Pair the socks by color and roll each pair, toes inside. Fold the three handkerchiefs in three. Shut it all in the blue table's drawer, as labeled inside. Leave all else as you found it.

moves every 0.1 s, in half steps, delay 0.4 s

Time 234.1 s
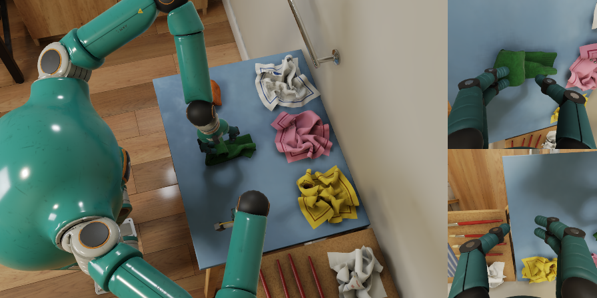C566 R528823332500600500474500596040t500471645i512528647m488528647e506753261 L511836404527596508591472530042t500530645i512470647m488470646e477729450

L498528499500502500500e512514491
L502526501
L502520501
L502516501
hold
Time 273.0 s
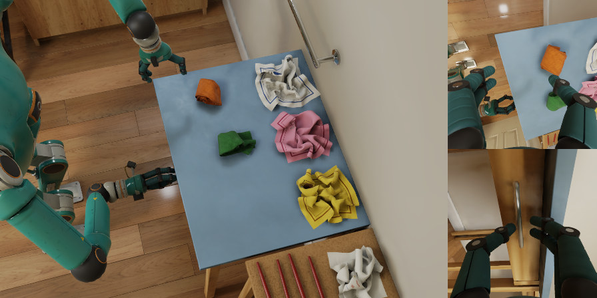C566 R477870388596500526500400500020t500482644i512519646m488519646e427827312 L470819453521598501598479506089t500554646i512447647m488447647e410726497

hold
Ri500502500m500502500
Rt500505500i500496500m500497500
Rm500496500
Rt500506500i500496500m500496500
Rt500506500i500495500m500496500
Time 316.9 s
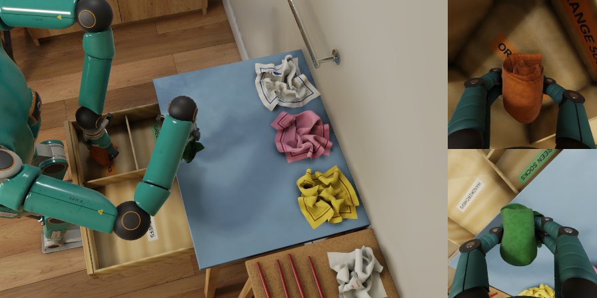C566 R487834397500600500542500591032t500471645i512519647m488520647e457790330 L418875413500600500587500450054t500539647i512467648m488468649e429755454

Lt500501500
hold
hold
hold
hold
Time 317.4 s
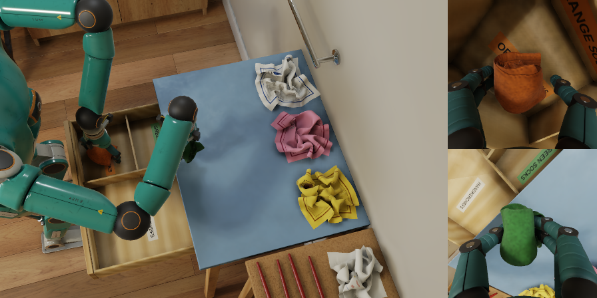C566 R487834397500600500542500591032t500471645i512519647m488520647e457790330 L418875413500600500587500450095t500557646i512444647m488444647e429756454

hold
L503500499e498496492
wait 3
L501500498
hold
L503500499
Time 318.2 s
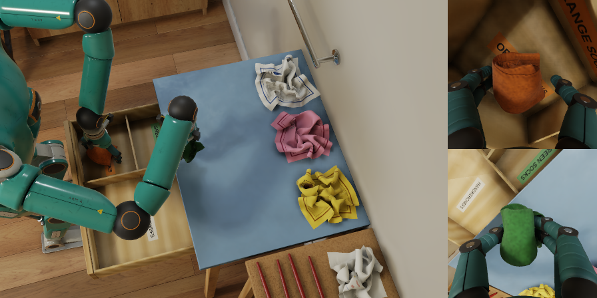C566 R487834397500600500542500591032t500471645i512519647m488520647e457790330 L419875413500600500587500450096t500557646i512444647m488444647e429755453

hold
hold
hold
L501500498
hold
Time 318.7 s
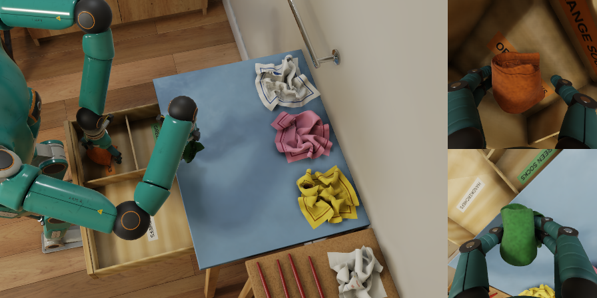C566 R487834397500600500542500591032t500471645i512519647m488520647e457790330 L419875413500600500587500450096t500557646i512444647m488444647e429755453

L501500498
hold
L503500499
hold
hold
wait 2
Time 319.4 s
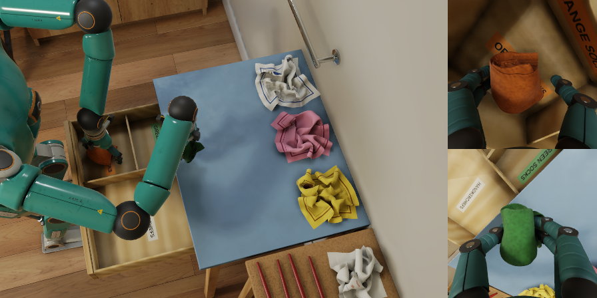C566 R487834397500600500542500591032t500471645i512519647m488520647e457790330 L419875412500600500587500450096t500557646i512444647m488444647e429755453

hold
L503496499
L504490497
L504484497
L505480498
L506478497
L507476495
L507476495
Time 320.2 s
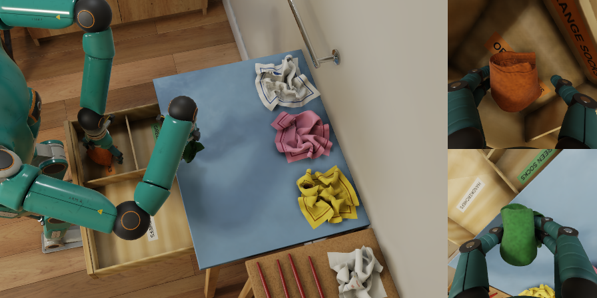C566 R487834397500600500542500591032t500471645i512519647m488520647e457790330 L420873412500600500587500450096t500557646i512444647m488444647e428754453

L509478496
L506476497
L505476498
L504476500
L503476499
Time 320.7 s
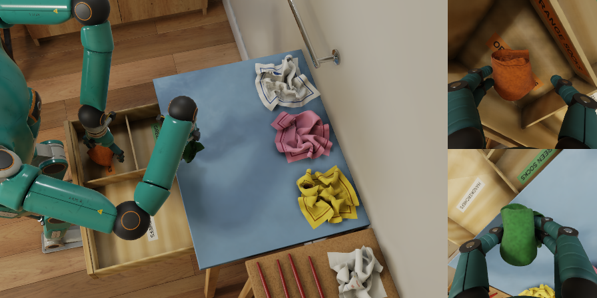C566 R487834397500600500542500591032t500471645i512519647m488520647e457790330 L422867411500600500587500450096t500557646i512444647m488444647e428749455

L503474499
L502474501
L501476503
L502476501e494482503
L502476501e493478505
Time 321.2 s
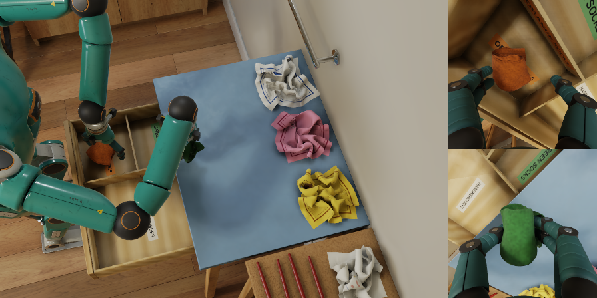C566 R487834397500600500542500591032t500471645i512519647m488520647e457790330 L423860410500600500587499450096t500557646i512444647m488444647e427744458

L500476504
L501476507
L501476510
L500480509
L501482507
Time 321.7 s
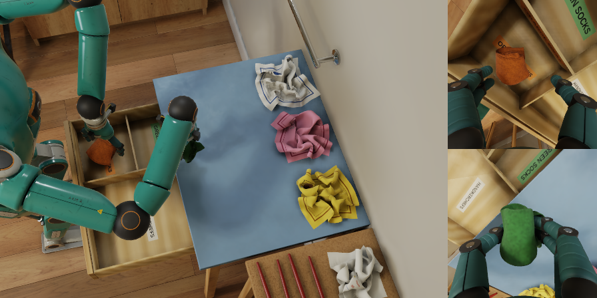C566 R487834397500600500542500591032t500471645i512519647m488520647e457790330 L423854411500600500587500450096t500557646i512444647m488444647e425740459

L502488505
L500492504
L501496503
hold
hold
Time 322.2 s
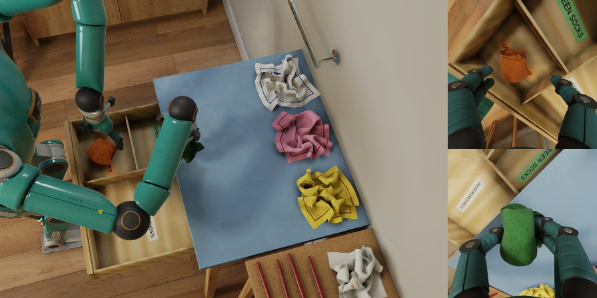C566 R487834397500600500542500591032t500471645i512519647m488520647e457790330 L424848413500600500587500450096t500557646i512444647m488444647e423735464

hold
R491500504500494500500 L497494510500502500500t500491500i500508500m500507500
R481500510500490500500 L493488521500506500500t500487500i500512500m500511500
R469500515500484500500e502490501 L492480535500510500500i500512500m500511500
R462502520500478500500e504480500 L491474545500514500500i500512500m500511500
R458500523500474500500e504486505 L492470553500516500500t500497500i500512500m500512500
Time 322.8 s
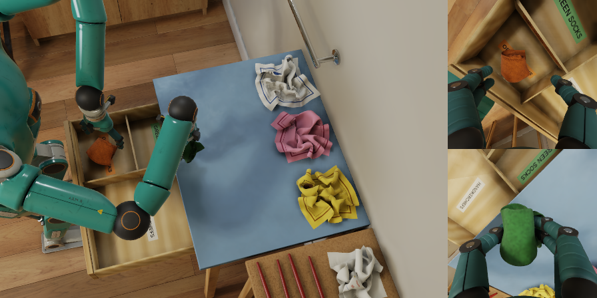C566 R487834397500600500542500591032t500471645i512519647m488520647e457790330 L424848414500600500587500450096t500557646i512444647m488444647e423734465

R455502523499472502500 L493470555502516501500t500496500i500510500m500511500
R455502523500472500500 L495470559503516499500t500494500i500505500m500505500
R458504523500472500500 L495474559501516498500t500491500i500503500m500504500
R461502522500472500500 L498474558500516500500t500498500i500503500e468480558
R461502525500472500500 L501474557502516501500t500495499i500506499m500507499
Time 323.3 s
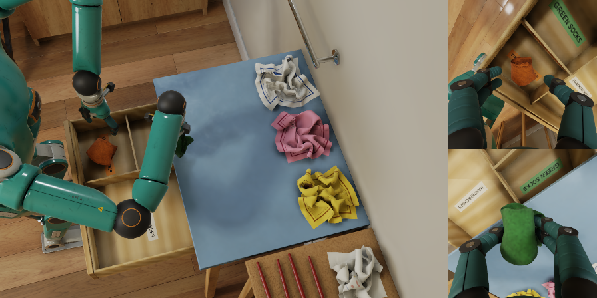C566 R478834402500600500526500597032t500471645i512519647m488520647e457787331 L422842423500600499581499442067t500545646i512461647m488459647e420730475

R461506525500474500500 L501476557502514501500t500498500i500501500m500501500e466494566
R461514525499476502500 L502480558500514500500t500494499i500502499m500503499e465512581
R463524525499476502500 L506480560500514500500t500498500i500498500m500498500e460514576
R465532526500478500500 L509480559502514501500
R472540519502480501500 L510480560503512499500
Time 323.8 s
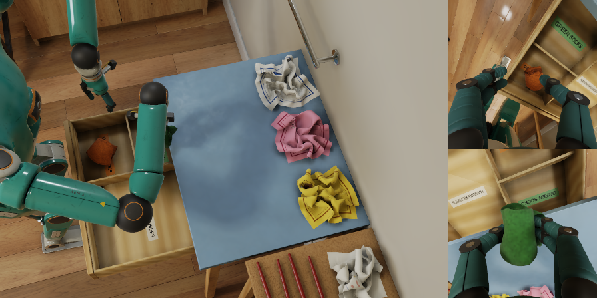C566 R467835408501600500500500600032t500471645i512519647m488520647e458789335 L421834439500600500572500430052t500537646i512468647m488468647e412724491

R482540513502482501500 L512480561501512498500
R491544509500490500500 L512482561500514500500e453520561
R497546505 L515484561502514501500e457526558
R499544502 L515488556502512501500e463520543
R498540499 L515490547500510500500e469512528
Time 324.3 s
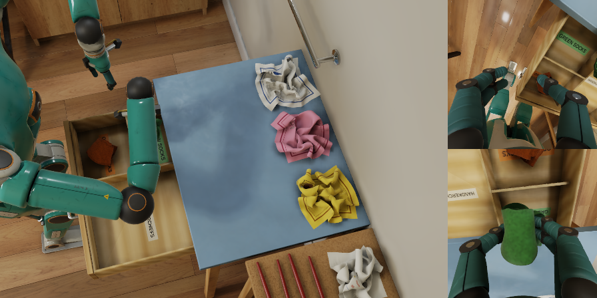C566 R457843415500600500476500597032t500471645i512519647m488520647e458795341 L422828456500600500561500421049t500534645i512468646m488468646e398726514

R500530500 L511492534500506500500
R500522500 L508494523502504501500
L505498512
hold
hold
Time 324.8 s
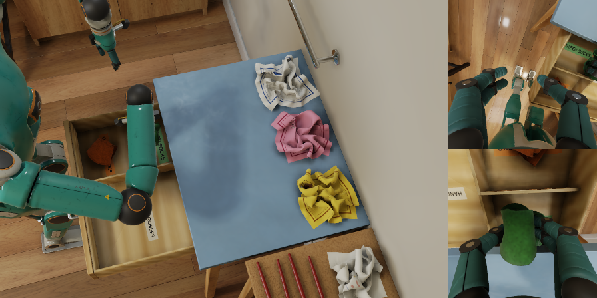C566 R456854416500600500474500597032t500471645i512519647m488520647e456799342 L426825470500600499552499415049t500534645i512468646m488467646e389730524

hold
R500500500
hold
R500504500
R500510500
R502518501
R502526501
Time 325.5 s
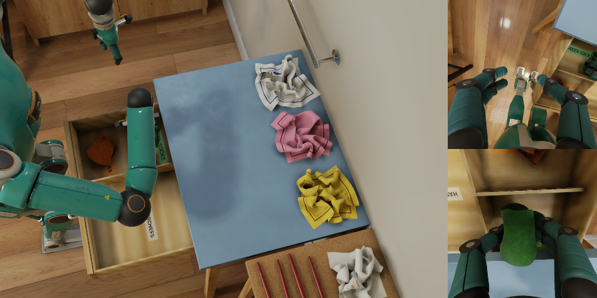C566 R456856416500600500474500597032t500471645i512519647m488520647e456801342 L427824473500600500551500414049t500534645i512468646m488467646e388731525

R502532501
R502536501
R502538501
R502538501
R502534501
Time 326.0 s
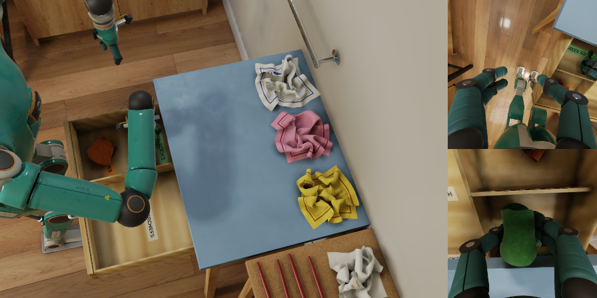C566 R457862416500600500474500597032t500471645i512519647m488520647e455803342 L427824473500600500551500414049t500534645i512468646m488467646e388731525

R502530501
R502524501
R502516501
R503510499
hold
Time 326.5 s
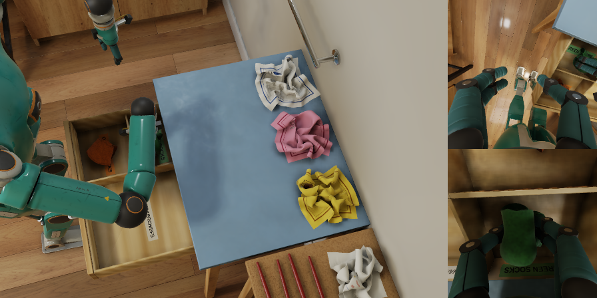C566 R457872416500600500474500597032t500471645i512519647m488520647e453808342 L427824473500600500551500414049t500534645i512468646m488467646e388731525

hold
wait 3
R500498500502500501500t500498500i500503500m500503500
R503496499504500500500t500488501i500516502m500515502
R502496501504500500500t500477501i500530501m500529501
R499498506504500502500t500477500i500531500m500530500
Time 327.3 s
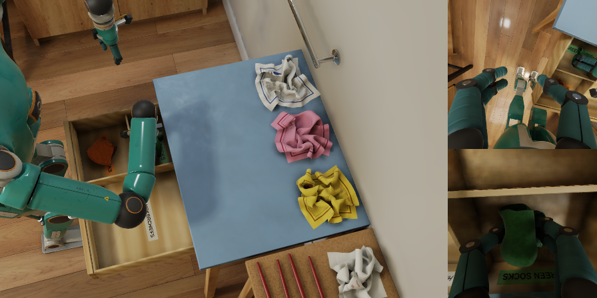C566 R458874416500600500474500596032t500471645i512519647m488520647e452809342 L427824473500600500551500414049t500534645i512468646m488467646e388731525

R498500508504500502500i500522498m500521498
R498500508504500500500t500493499
R498498508i500504499
R498498508504500502500
R500498509504500502500
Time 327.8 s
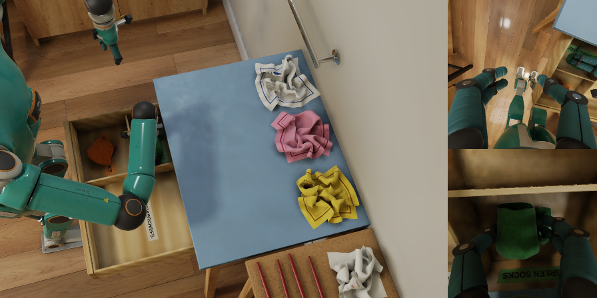C566 R458873417499600503474497596076t500451646i512544648m488545648e452809341 L427824473500600500551500414049t500534645i512468646m488467646e388731525

R498498508504500502500
R498498508504500500500
R498498508504500500500
R498498508
R498498508504500502500
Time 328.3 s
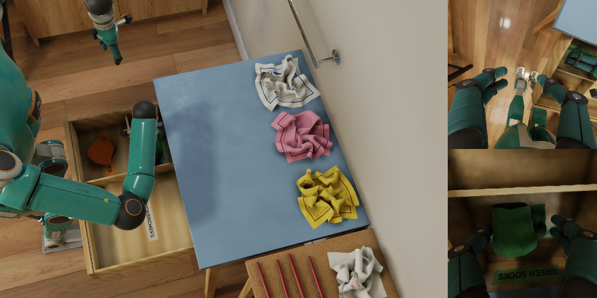C566 R457873419498600506474494596093t500444646i512555647m488555646e452809342 L427824473500600500551500414049t500534645i512468646m488467646e388731525

R498498508504500502500
R496498507504500502500
R496498507504500500500
R498498508504500500500
R498498508504500502500
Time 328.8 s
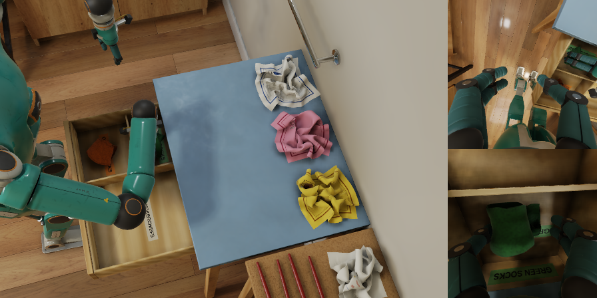C566 R457873421498600509474490596093t500444645i512555647m488555646e452810342 L427824473500600500551500414049t500534645i512468646m488467646e388731525

R498498508504500502500
R498498508504500502500
R498498508
R498498504503500499500
hold
